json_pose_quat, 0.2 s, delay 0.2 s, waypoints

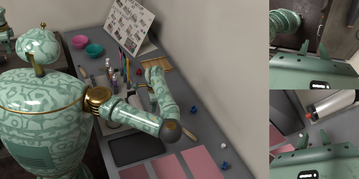R 259 -442 114, 0 0 -100, 94 33 0, 40. L 382 333 263, 0 0 -100, 87 48 0, 36. Base. Camera -681 -527 1160, 70 13 -70, 19 -98 0
{"right": {"position": [0.259, -0.442, 0.114], "rotation": [0.001, -0.579, -0.816, 0.000], "gripper": 0.040}, "left": {"position": [0.382, 0.333, 0.263], "rotation": [0.000, 0.508, 0.862, 0.001], "gripper": 0.036}, "base": [0.000, 0.000, 0.000]}

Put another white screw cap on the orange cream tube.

{"right": {"position": [0.203, -0.502, 0.060], "rotation": [-0.003, -0.515, -0.857, 0.001]}, "left": {"position": [0.383, 0.333, 0.263], "rotation": [-0.005, 0.508, 0.861, 0.006]}}
